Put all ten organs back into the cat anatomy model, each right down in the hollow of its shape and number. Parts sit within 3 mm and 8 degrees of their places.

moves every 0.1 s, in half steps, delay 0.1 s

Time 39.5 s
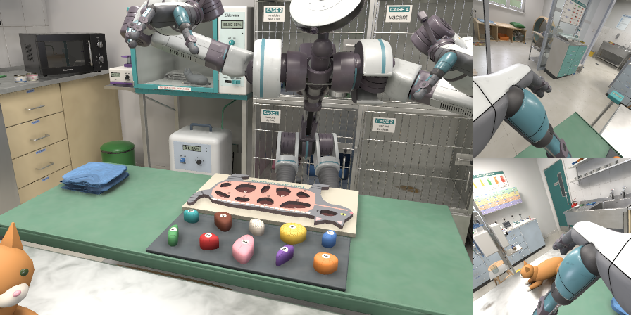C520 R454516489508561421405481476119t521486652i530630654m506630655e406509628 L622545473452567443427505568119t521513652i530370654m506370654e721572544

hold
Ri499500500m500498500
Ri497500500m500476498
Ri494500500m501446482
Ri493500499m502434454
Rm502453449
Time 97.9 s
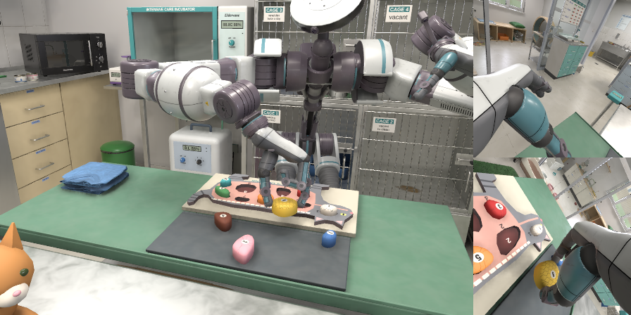C520 R525601455500594467600500498034t521519653i521593655m509554583e423545549 L622545473451567443427505568119t521513652i530370654m506370654e722572544

R447498620503464500500e448512588
R447504620503464500500m500501498e453510589
R450502618503466500500e456508592
R452504611503468500500e466504582
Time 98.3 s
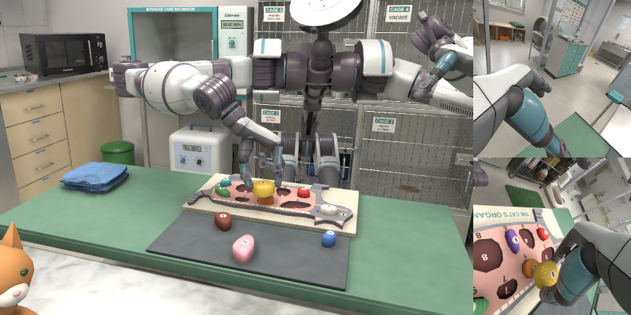C520 R514600480508594467597500523034t521519653i521593655m509555580e411548568 L622545473451567443427505568119t521513652i530370654m506370654e722572544

R457508601503470500500
R465514580503476500500
R473522562504482502500
R484526536504488502500
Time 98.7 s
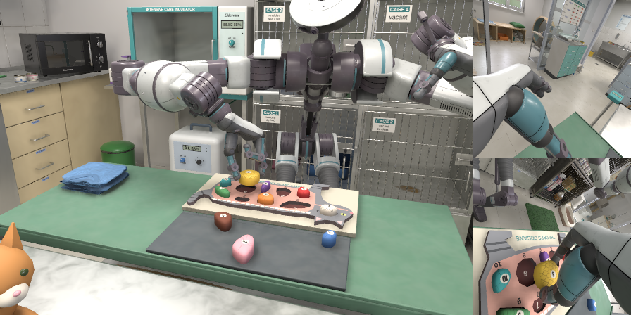C520 R506602499514594469591500541034t521519653i521593655m509555579e404549585 L622545473451567443427505568119t521513652i530370654m506370654e721572544

R493524518
R498514504
hold
hold
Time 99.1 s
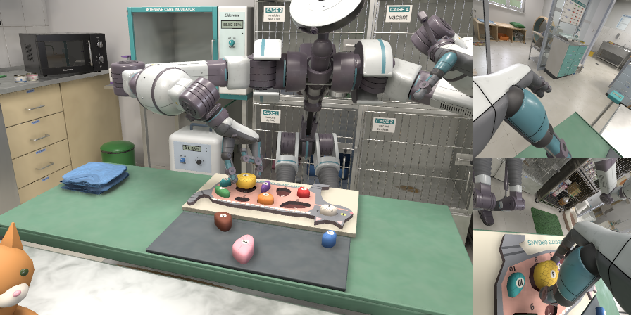C520 R504606503514595471589500545034t521519653i521593655m509555579e404550588 L622545473452567443427505568119t521513652i530370654m506370654e721572544

hold
R500506500
R500510500498502501500
R500510500
R501508502
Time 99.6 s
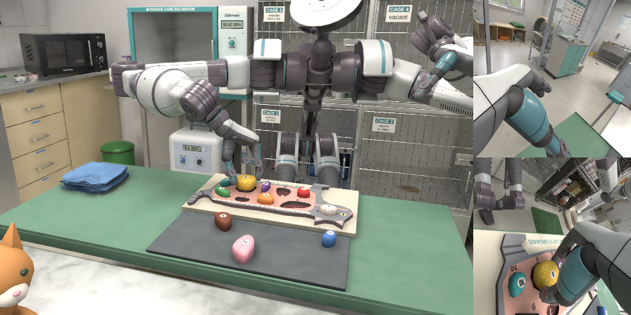C520 R504607503514595471590501544034t521519653i521593655m509555579e404551588 L622545473452567443427505568119t521513652i530370654m506370654e721572544

R501508502
R500508500
R500508500
R500508500
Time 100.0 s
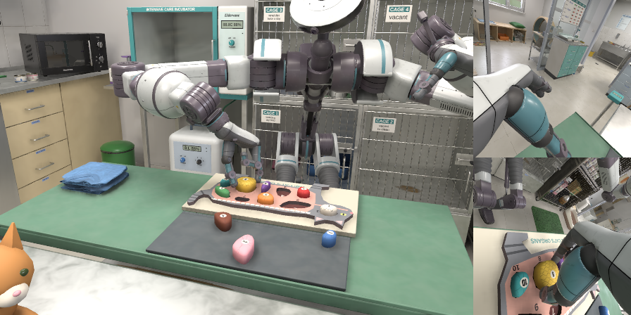C520 R504609503514595470590501544034t521519653i521593655m509555579e404551588 L622545473452567443427505568119t521513652i530370654m506370654e721572544

R500508500
R500506500
R500504500
hold
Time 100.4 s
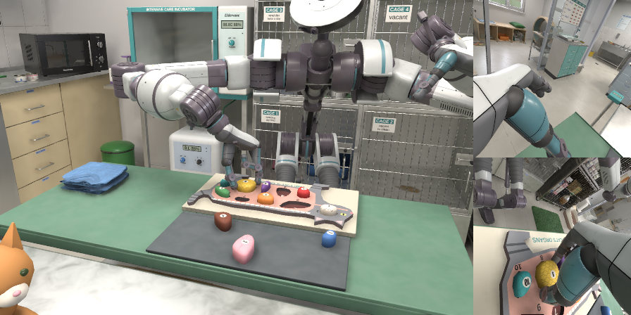C520 R504611503514595470590501544034t521519653i521593655m509555579e404552588 L622545473452567443427505568119t521513652i530370654m506370654e721572544

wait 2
Rt501505499i501495499
R500498500t500499500i500499500
Ri500501500
hold
Rt500499500i500501500
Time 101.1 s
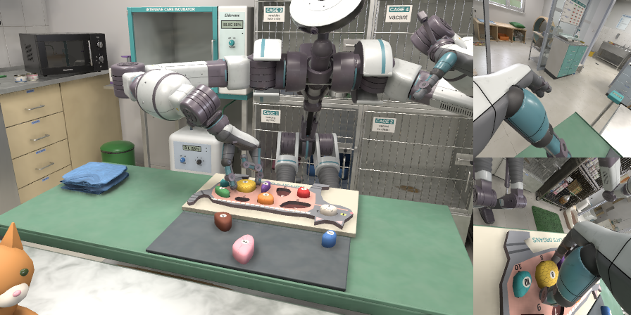C520 R504611503514595470590501544036t521518653i521594655m509555579e404552588 L622545473452567443427505568119t521513652i530370654m506370654e721572544

R500498500i500502500
R500486500t500495500i500505500m500500501
R499474496t500494500i500508500m500499507e500486497
R494466478500496500500t500496500m500500507
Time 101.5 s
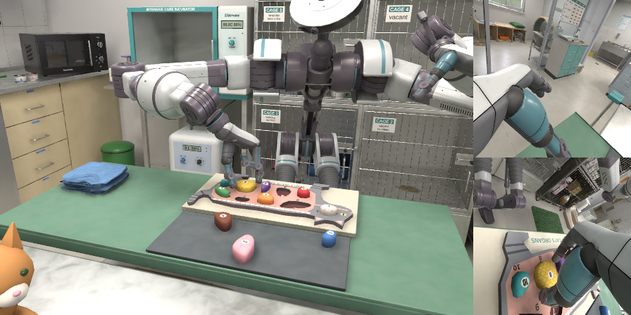C520 R504609503514595470590501544041t521515653i521598655m509555580e404552588 L622545473452567443427505568119t521513652i530370654m506370654e721572544

R486464453501492502500t500499500m500500508
R475476424503488500500t500501500m500500507
R469490399502484499500m500500506e530500419
R464500385502482499500e537500408
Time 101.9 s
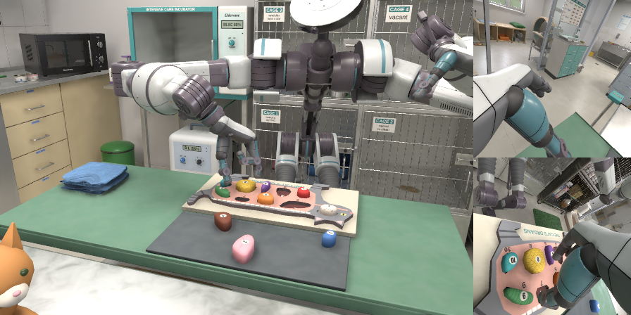C520 R500603491516595472587500550045t521513653i521603655m509554590e406550581 L622545474452567443427505568119t521513652i530370654m506370654e721572544

R462500384501480502500e544500404
R467500393500482503500e544500411
R471502402500484503500e546502417
R474506420500488503500e541504433
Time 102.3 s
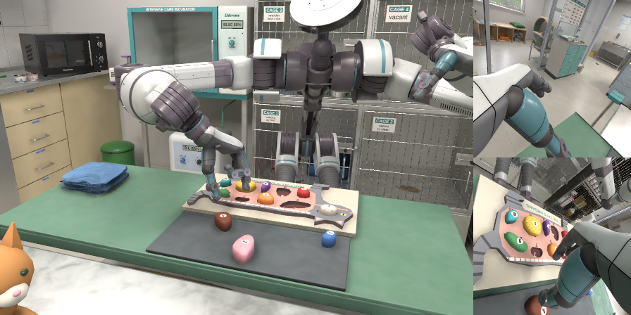C520 R494603471520595476580499560045t521513653i521603655m509554592e414550562 L622545473452567443427505568119t521513652i530370654m506370654e721572544

R480510438500490503500e534504448
R486514461500494503500e522504469
R494514478e513504483
R497510490498500501500e506500491
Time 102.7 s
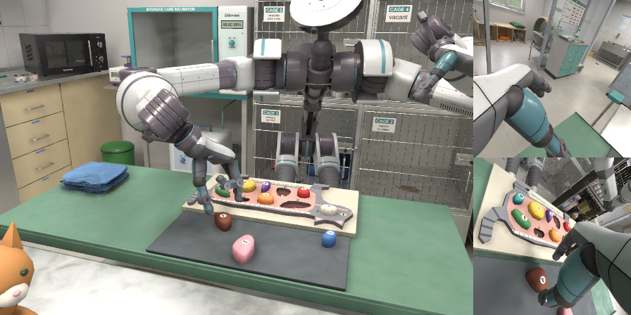C520 R490605457521595478575499567045t521513653i521603655m509554592e422551551 L622545473452567443427505568119t521513652i530370654m506370654e721572544

hold
hold
hold
R498508501t500504500i500497500
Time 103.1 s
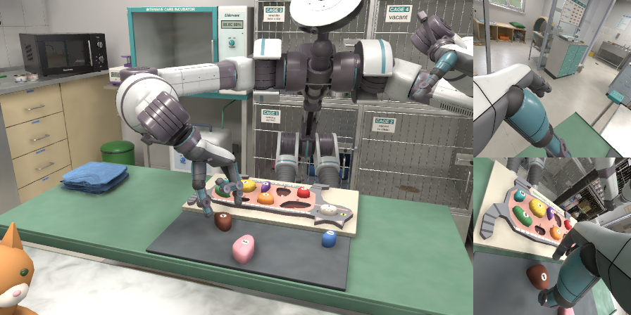C520 R489606456521595477574499567045t521513653i521603655m509554592e422551550 L622545473452567443427505568119t521513652i530370654m506370654e721572544

R500516503500498500500t500505500i500496500
R501524502t500505500i500496500
R502524499t500504500i500495500
R500524500t500504500i500495500
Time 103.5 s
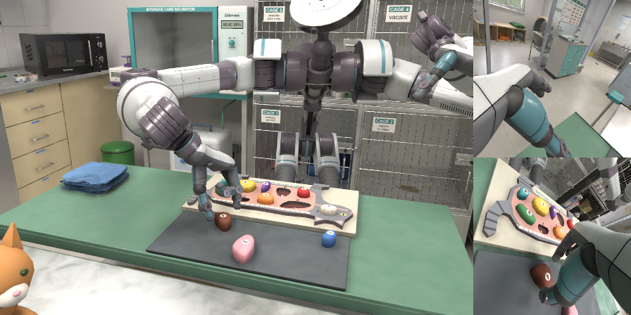C520 R490609456521595477574500567038t521518653i521599655m509554592e422553550 L622545473452567443427505568119t521513652i530370654m506370654e721572544

R500520500i500495500
R500514500t500504500i501494500
R500506500t500504500i501494500
R500502500t500504500i501494500
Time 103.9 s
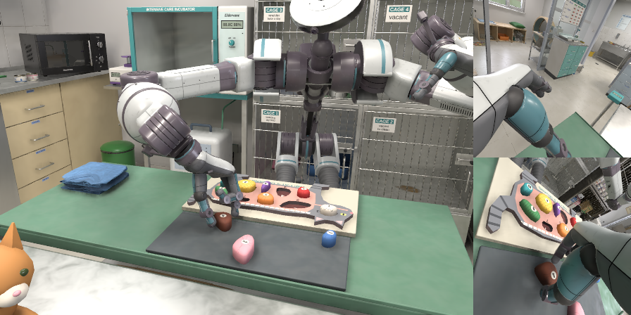C520 R489613456521595478574499567030t521522653i522592655m509554592e422555550 L622545473452567443427505568119t521513652i530370654m506370654e721572544

Rt500504500i500494500
Rt500504500i500494500
Rt500504500i500494500
Rt500500499i500498500
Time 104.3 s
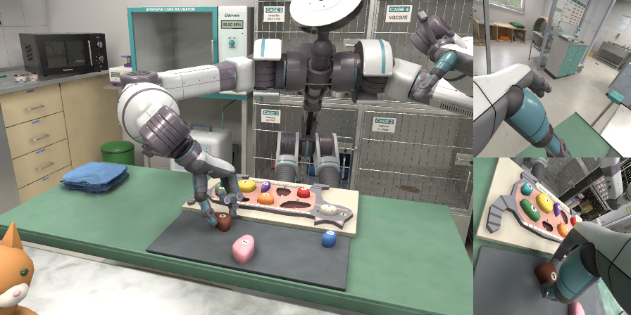C520 R490613456521595477574500567023t521526653i522586655m509554592e422555550 L622545473452567443427505568119t521513652i530370654m506370654e721572544

Rt500504499i500496499
Rt500507499i501492498m500500496
Rt501510499i502491498
R500498500m500500496
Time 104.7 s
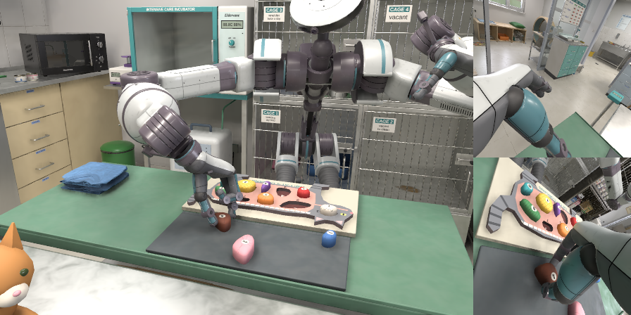C520 R489613456521595477574500567022t521527653i523584655m509555590e422555550 L622545473452567443427505568119t521513652i530370654m506370654e721572544

R500486500t501511498i501491498m500500496
R502470503500502500500m500500496
R512450513500504500500m500500496e491476511
R528442529500508500500e484472522
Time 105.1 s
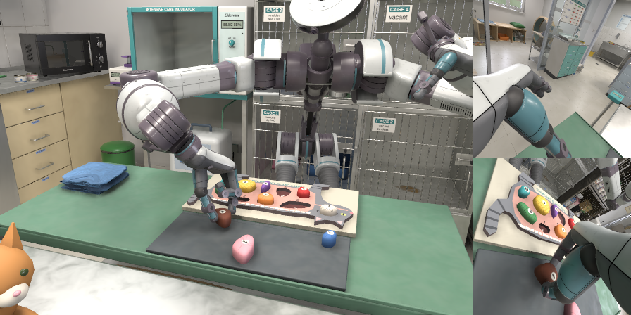C520 R490609457521595477575499567021t521528653i523584655m509555585e422554550 L622545473452567443427505568119t521513652i530370654m506370654e721572544

R553452553500516500500i501490498m500500496e474480536
R573474573500522500500e468490548
R583490583502526499500m500500496e467494554
R585498586500528497500e471496551
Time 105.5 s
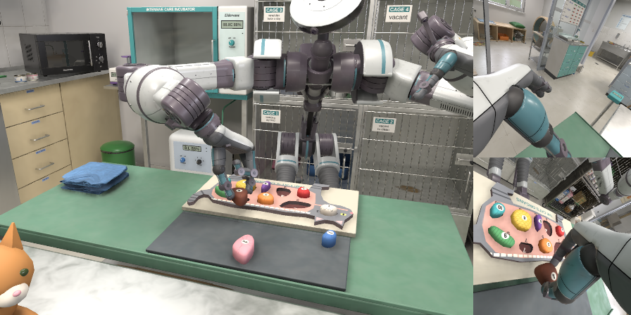C520 R502601468517595475582501557021t521528653i523584655m509555581e417549557 L622545473451567443427505568119t521513652i530370654m506370654e721573544

R586500588500526497500e474496546
R585500586500526497500m500501499e482496536
R578502577500524497500e486494528
R569508568500520497500e492496516
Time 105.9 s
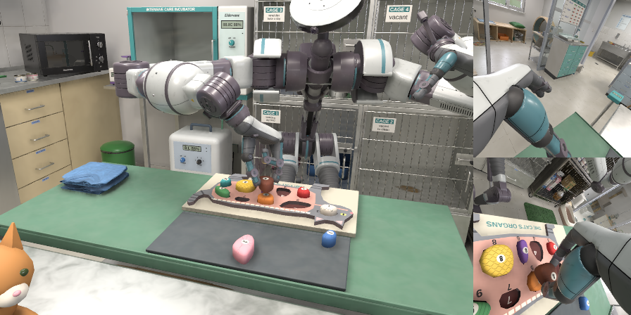C520 R517600484512595472591500541021t521528653i523584655m509555579e412548566 L622545473451567443427505568119t521513652i530370654m506370654e722572544

R554516554502516496500e494502512
R541522539500512497500e496506508
R524524522500506497500e496506505
R511522512
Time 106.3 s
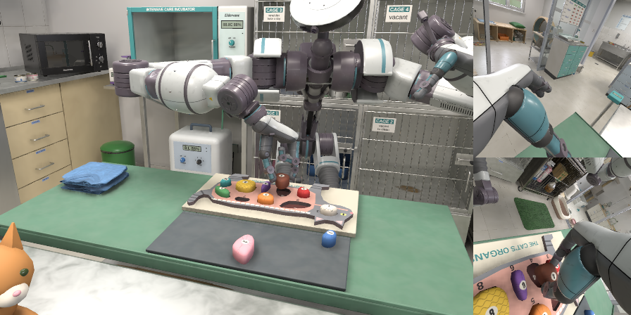C520 R530604496509595471596500529021t521528653i523584655m509556578e411547568 L622545473452567443427505568119t521513652i530370654m506370654e722572544

R504512502
hold
hold
hold
R500506500498504501500
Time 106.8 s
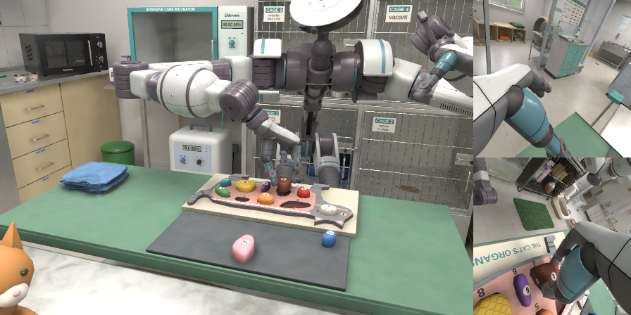C520 R531606497510595471596499529021t521528653i523584655m509556578e411548568 L622545473452567443427505568119t521513652i530370654m506370654e721572544

R499512498498506501500
R499512498498504501500
R500510500t502510499
R500508500
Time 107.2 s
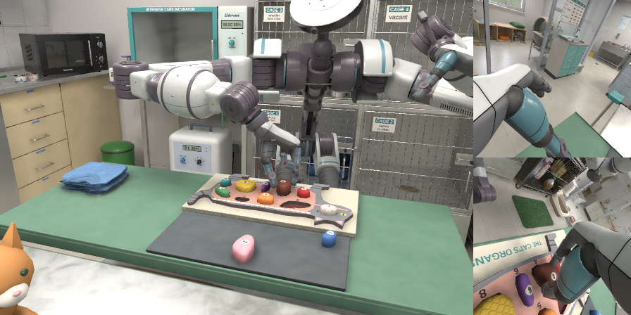C520 R530608497509595470597500526021t521528653i523584655m509556578e411549568 L622545473452567443427505568119t521513652i530370654m506370654e721572544

R500508500
R500508500
R500508500
R500508500
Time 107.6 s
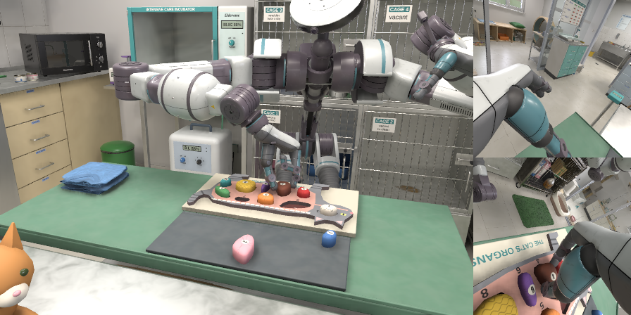C520 R531610497508595470597500526021t522528654i523584655m509556578e411550568 L622545473452567443427505568119t521513652i530370654m506370654e721572544

R500506500
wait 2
Rt501508499i501493499
Rt500503500i500498500
Rt500499500i500501500
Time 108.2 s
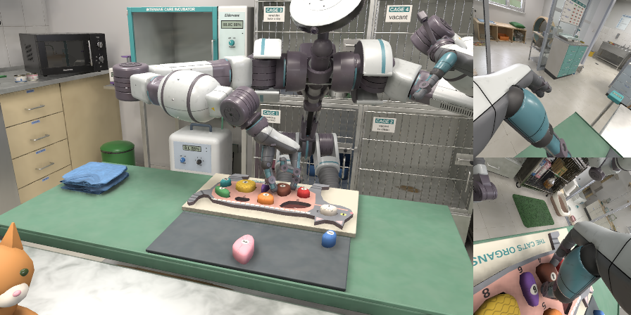C520 R530611497508595470597500526022t522527654i523584655m509556578e411550568 L622545473452567443427505568119t521513652i530370654m506370654e721572544

hold
Rt500499500i500501500
R501498502t500499500
R501492502t500497500i499503500
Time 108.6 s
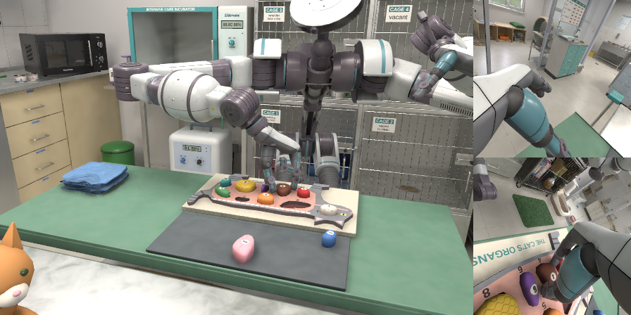C520 R530611497508595470597500526024t522526654i523585655m509556578e411550568 L622545473452567443427505568119t521513652i530370654m506370654e721572544

R500484500t500495499i499508499m500499504
R500474500m500499507
R500470500t500499500m500500507
R500478500i500502500m500500508
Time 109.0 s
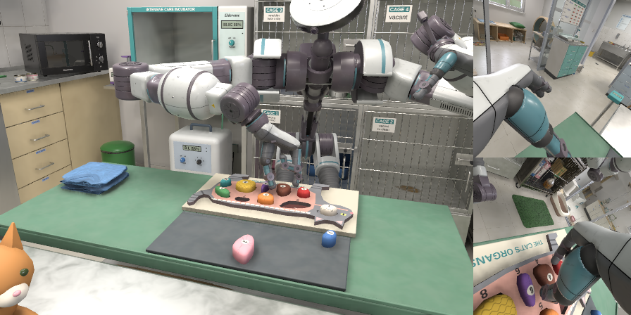C520 R531608497508595470597500526031t522522653i522592654m509555582e411549568 L622545473452567443427505568119t521513652i530370654m506370654e721572544

Rt500501500m500500507
Rm500500506
hold
R500500497t500498500i500502500
